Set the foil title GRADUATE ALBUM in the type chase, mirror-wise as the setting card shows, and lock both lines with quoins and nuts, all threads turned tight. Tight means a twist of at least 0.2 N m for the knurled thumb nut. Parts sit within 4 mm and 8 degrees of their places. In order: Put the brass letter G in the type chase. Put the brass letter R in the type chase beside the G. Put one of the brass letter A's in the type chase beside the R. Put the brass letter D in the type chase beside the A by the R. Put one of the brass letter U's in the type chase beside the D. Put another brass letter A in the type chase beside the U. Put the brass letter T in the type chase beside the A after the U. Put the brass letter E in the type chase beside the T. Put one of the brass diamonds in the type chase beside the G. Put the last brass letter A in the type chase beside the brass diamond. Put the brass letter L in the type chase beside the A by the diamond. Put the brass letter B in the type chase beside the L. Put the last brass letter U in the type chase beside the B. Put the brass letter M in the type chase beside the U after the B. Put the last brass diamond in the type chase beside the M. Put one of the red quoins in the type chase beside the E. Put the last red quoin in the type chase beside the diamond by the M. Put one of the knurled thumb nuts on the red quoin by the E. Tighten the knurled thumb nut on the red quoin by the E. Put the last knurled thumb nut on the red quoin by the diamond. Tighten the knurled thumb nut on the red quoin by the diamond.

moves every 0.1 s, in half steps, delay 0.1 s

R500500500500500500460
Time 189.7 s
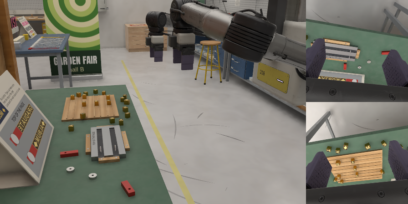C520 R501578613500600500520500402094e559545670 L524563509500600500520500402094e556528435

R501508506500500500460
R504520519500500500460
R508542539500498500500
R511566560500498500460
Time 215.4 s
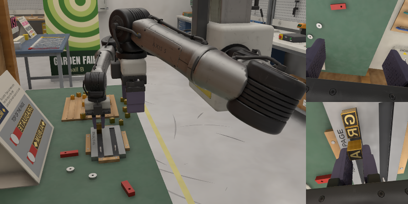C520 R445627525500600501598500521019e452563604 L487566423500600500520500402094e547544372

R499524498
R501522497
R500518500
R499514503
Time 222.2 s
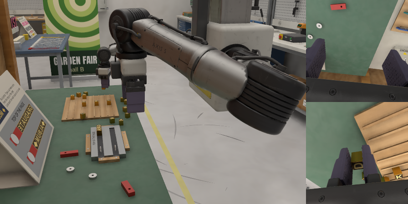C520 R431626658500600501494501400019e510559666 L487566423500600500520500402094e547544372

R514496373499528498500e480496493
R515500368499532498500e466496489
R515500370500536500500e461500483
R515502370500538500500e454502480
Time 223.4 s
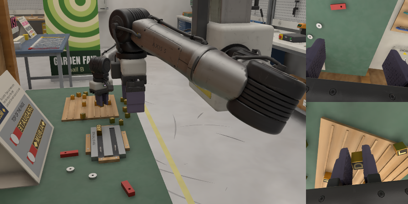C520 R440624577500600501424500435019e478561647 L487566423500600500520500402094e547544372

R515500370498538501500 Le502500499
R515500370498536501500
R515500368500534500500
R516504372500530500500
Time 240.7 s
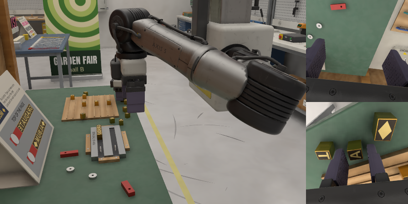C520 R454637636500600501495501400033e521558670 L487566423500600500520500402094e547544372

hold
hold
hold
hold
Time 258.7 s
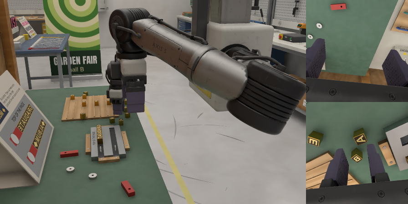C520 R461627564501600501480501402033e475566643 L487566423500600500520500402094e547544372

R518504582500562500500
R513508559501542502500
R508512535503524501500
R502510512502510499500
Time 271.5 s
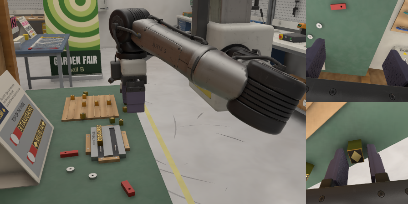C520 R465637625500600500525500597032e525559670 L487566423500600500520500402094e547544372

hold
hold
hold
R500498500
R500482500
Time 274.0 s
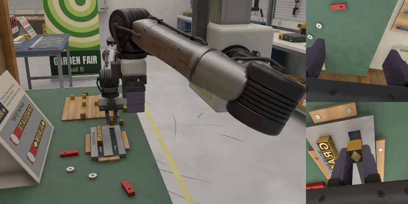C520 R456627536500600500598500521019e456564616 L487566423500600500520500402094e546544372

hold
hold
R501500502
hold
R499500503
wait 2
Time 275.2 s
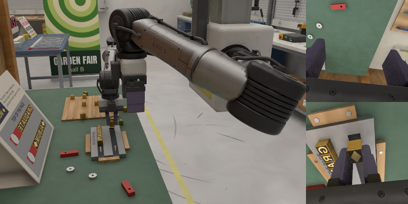C520 R456629537500600500598499520019e457564616 L487566423500600500520500402094e546544372

R500520500
R500512500
R499508503
R499506503
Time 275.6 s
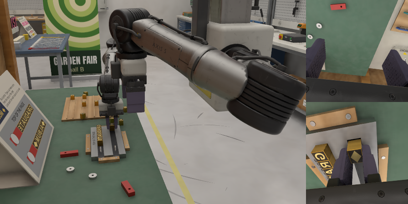C520 R456633537500600500598500520019e457566616 L487566423500600500520500402094e547544372

R500504504
R500500504
R499500503
hold
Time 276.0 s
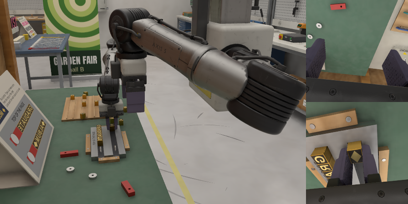C520 R456634537500600500598500520019e457566616 L487566423500600500520500402094e547544372

hold
R499500503501500502514
hold
R499500503502500499500
hold
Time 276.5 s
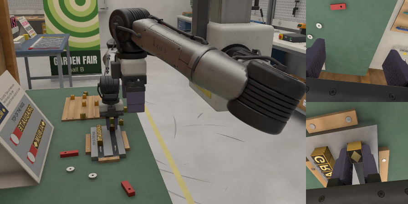C520 R456634537500600500598500520019e457566616 L487566423500600500520500402094e547544372

hold
hold
R500492500500502500500
R501480502500506500500
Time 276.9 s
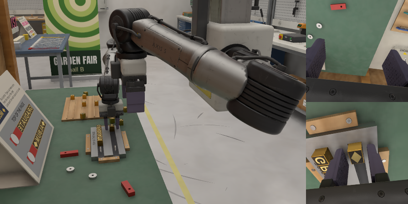C520 R456634538500600500598500520033e457566616 L487566423500600500520500402094e547544372

R503474510500522500500
R506474524500546500500
R508478535500566500500
R509486541501582502500
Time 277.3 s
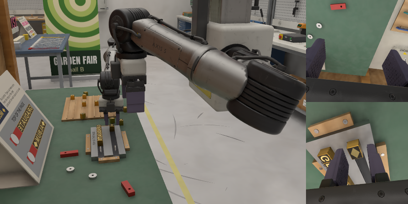C520 R457629541500600500600500496033e459564622 L487566423500600500520500402094e547544372

R512494542501588502500e522500540
R511498540500590500500e523500537
R511498540500590500500e525504536
R509500541500590500500e528504542
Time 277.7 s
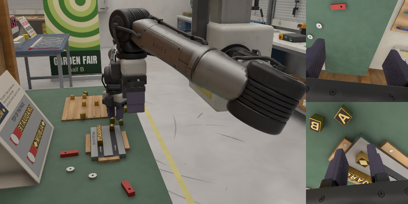C520 R459627549500600500582501442033e463565628 L487566423500600500520500402094e547544372

R510504543500586500500
R512506542500576500500
R510508534500560500500
R506510522500540500500
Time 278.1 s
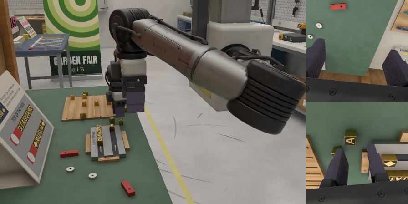C520 R461628558500600500532501405033e470566637 L487566423500600500520500402094e547544372

R502508512500520500500
R500504504
hold
hold
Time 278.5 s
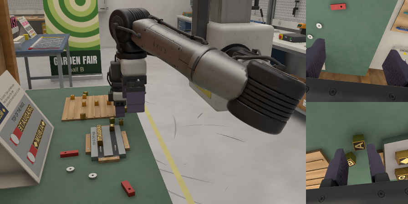C520 R462629561500600500513501401033e472567640 L487566423500600500520500402094e547544372

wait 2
R502506499
R503514496
R504526495499502498500
R504534495
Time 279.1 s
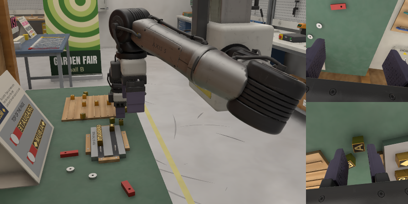C520 R462631560500600501513501401033e472568640 L487566423500600500520500402094e547544372

R503530498
R502520499
R500510500
hold
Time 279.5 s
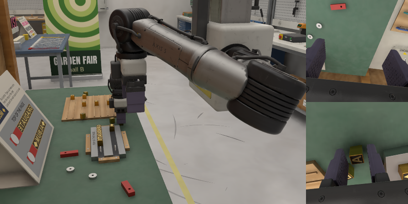C520 R463637560501600500512500401033e472571639 L487566423500600500520500402094e547544372

hold
hold
R500500500500500500477
hold
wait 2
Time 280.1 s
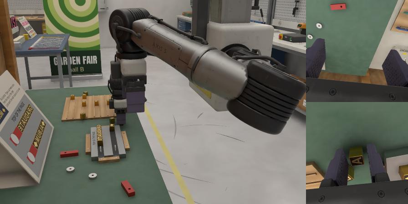C520 R463637560500600500512500401030e472572639 L487566423500600500520500402094e547544372

hold
hold
R500490500
R500472500
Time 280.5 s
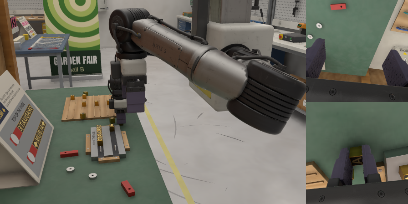C520 R463637560500600500512500401019e472572639 L487566423500600500520500402094e547544372

R499454494500488500500e493470499
R496440481500470500500
R491446464500446500500
R490468449500424500500
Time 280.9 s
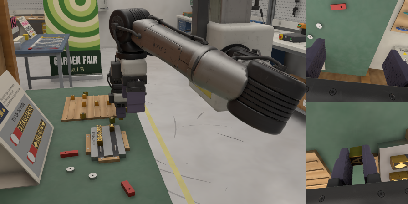C520 R463628558500600500523500403019e470566638 L487566423500600500520500402094e547544372

R490488441500410500500
R491496443500404500500
R490500446500404500500e465490442
R490500449500404500500e469488444
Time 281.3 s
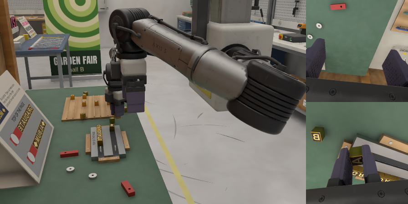C520 R461624546500600500576500435019e462565627 L487566423500600500520500402094e547544372

R490502446500408500500e471494445
R489506444500416500500e473494444
R491510452498432501500
R493512467498454501500
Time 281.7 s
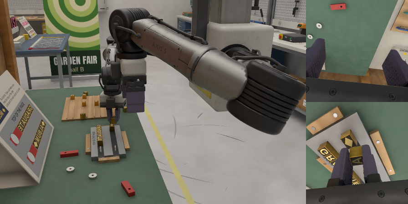C520 R458625535500600501600500498019e456563615 L487566423500600500520500402094e547544372

R498514485500476500500
R500508496500490500500
hold
hold
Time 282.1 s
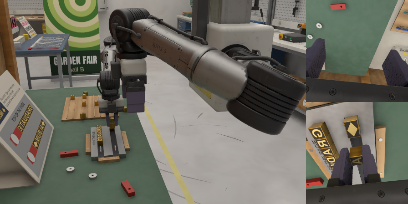C520 R457627530500600500598500521019e454564610 L487566423500600500520500402094e547544372

R500506500
R500516500499502498500
R500522500
R500522500500500500500
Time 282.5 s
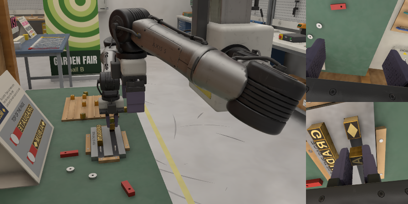C520 R457629530500600500598500520019e454565610 L487566423500600500520500402094e547544372

R500518500
R499514498
R499510498
R500506500
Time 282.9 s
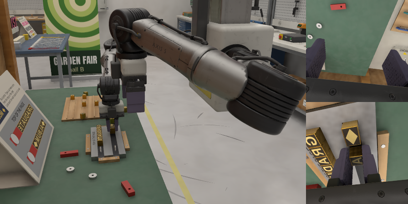C520 R457633530501600500598499520019e454567610 L487566423500600500520500402094e547544372

hold
hold
R500500500
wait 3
R500500500500500500514
hold
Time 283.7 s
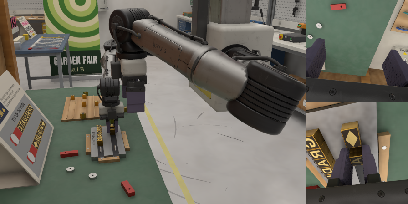C520 R457634530500600500598500520019e454568609 L487566423500600500520500402094e547544372

hold
hold
hold
hold
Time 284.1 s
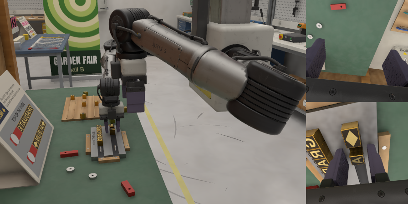C520 R457634530500600500598500520033e454568609 L487566423500600500520500402094e547544372

R498492501
R496476505500498500500
R480468522500490500500
R452470550500476500500
R431480573500462500500
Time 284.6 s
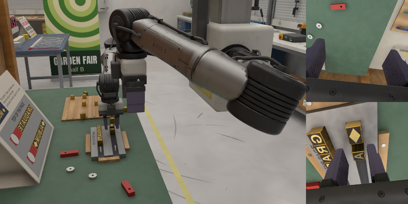C520 R456630532500600500597500524033e455565612 L487566423500600500520500402094e547544372

R420490586500452500500
R416498588500446500500e530482557
R416500588500444500500e528482551
R416500588501446502500
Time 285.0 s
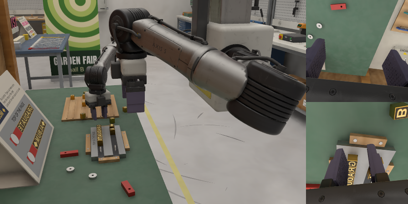C520 R437627552501600500581499559033e463560628 L487566423500600500520500402094e547544372

R422500585501454502500
R438502569500466500500
R456502548500478500500
R475502525501490502500
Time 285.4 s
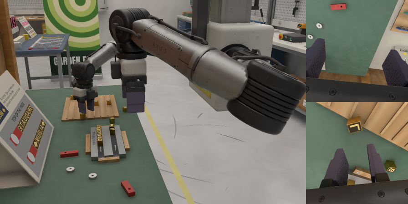C520 R423627567501600500561500579033e466560633 L487566423500600500520500402094e547544372

R491500508501496502500
R498500501
hold
hold
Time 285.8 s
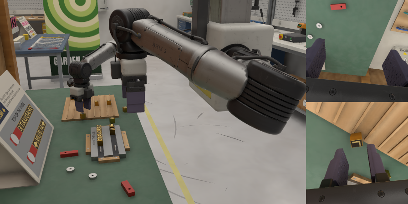C520 R420627570500600500557500582033e467560634 L487566423500600500520500402094e547544372

hold
hold
hold
R501500497
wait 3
R500508500
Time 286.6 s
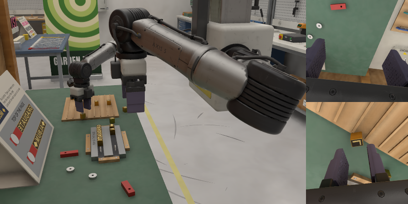C520 R420627570500600500557500582033e467560634 L487566423500600500520500402094e547544372

R501516502
R503526501500502500500
R503530501
R502528499
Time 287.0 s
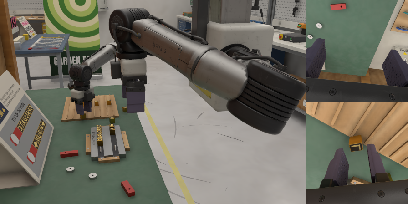C520 R420632570500600500558500582033e466561634 L487566423500600500520500402094e547544372

R502518499
R500508500
hold
hold
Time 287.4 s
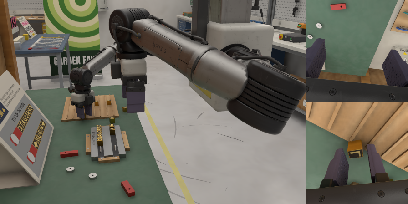C520 R421635570500600500558500582033e466563633 L487566423500600500520500402094e547544372

hold
R500500500500500500477
hold
hold
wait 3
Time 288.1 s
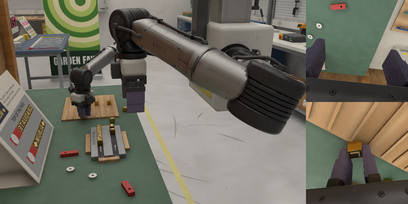C520 R421635570500600500558500581020e466563633 L487566423500600500520500402094e547544372

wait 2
R500492500e501492502
R500474500e503484505
R507458492500504500500e499476503
R520450475499510498500
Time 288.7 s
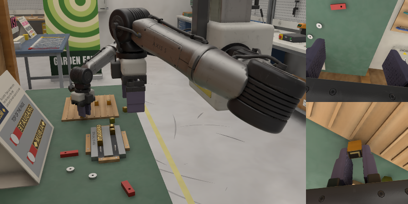C520 R421632570500600500558500581019e466562633 L487566423500600500520500402094e547543372

R542458452499518498500
R562474422500530500500
R574494403500542500500
R580498400500548500500
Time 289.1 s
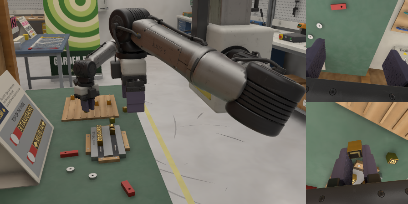C520 R429624560500600500569500573019e464558631 L487566423500600500520500402094e546545372

R579500403499550498500e466502439
R581500402499550498500
R577502404499546498500
R573504409500540500500
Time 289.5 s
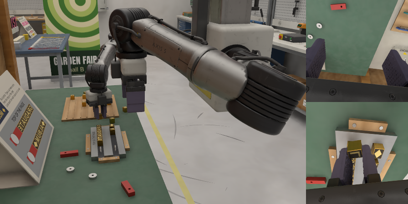C520 R446624539500600500590500543019e457559617 L487566423500600500520500402094e546544372

R560508427500530500500
R536514454500518500500
R518514479499508498500
R505508493
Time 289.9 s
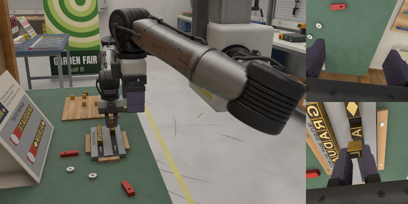C520 R458626523500600500598500522019e452563603 L487566423500600500520500402094e546544372

hold
R500500500
hold
R500504500
R498514501501502502500
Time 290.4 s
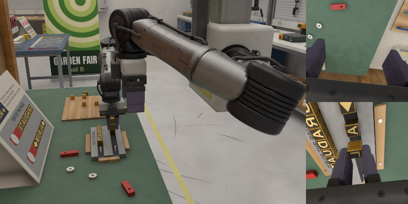C520 R459627522501600500598499521019e451564602 L487566423500600500520500402094e546544372

R498522501
R500524500
R500522500
R500518500
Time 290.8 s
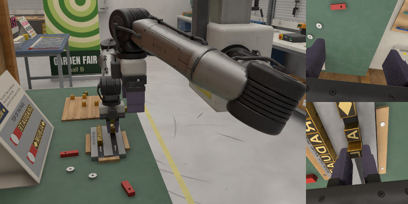C520 R459631522500600500598500520019e452566601 L487566423500600500520500402094e546544372

R499510503
R499506507
R497504511
R497502511
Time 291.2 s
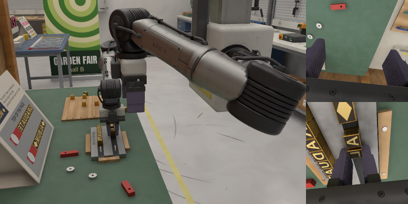C520 R459634523500600500598500520019e452568602 L487566423500600500520500402094e546544372

R497500511
R497500511e501490511
R497500511
R497500511
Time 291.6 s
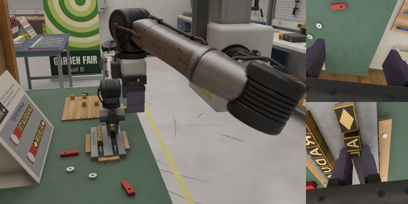C520 R458634525500600500598500520019e452567604 L487566423500600500520500402094e547544372

R499500510
hold
hold
hold
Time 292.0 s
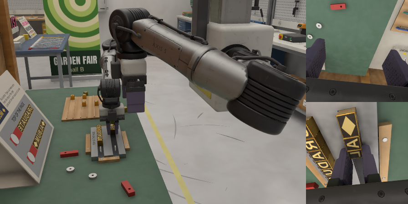C520 R458634526500600499598500520019e453567606 L487566423500600500520500402094e547544372

R499500503502500499514
hold
hold
hold
hold
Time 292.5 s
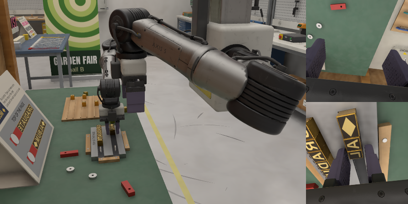C520 R458634527500600500598500520033e453567605 L487566423500600500520500402094e547544372

hold
R500492500500502500500
R499478503500506500500
R496470514500524500500
